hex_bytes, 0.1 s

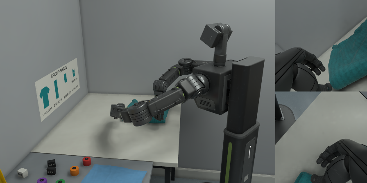R 135 709 1494, 15 85 50, -25 52 -82, 23, tips 13 22 104, 17 58 105, 4 59 105, -11 60 103, -24 62 92. L -112 707 1537, 3 85 52, -4 52 -85, 27, tips 13 -22 104, 17 -60 105, 4 -61 105, -11 -60 102, -23 -62 92. Base. Camera 775, -1 34 94, 100 3 0

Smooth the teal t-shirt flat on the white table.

7F97FC84F800800800B337F878482780084180F80081880A800800800800800800809800852800800800BE3801811808800800800800800800800800800800800800800800800
